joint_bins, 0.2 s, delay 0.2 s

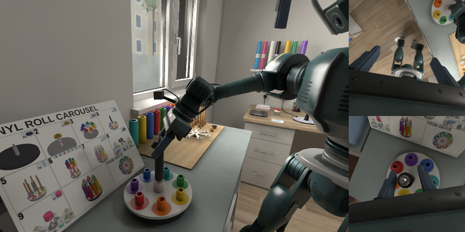R joints 68 27 -67 95 -141 92 -111, 588 -128 179, 55 -11 -83, -20 -98 -1, 46. L joints 153 21 -121 80 -34 100 -132, 401 114 503, 0 0 -100, 0 -100 0, 110. Torso joints 428. Base. Camera 699 343 426, -31 -91 -29, -95 32 4

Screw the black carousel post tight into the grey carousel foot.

130 126 130 123 136 131 124 107 128 128 128 128 128 128 128 255 128 128 128 128
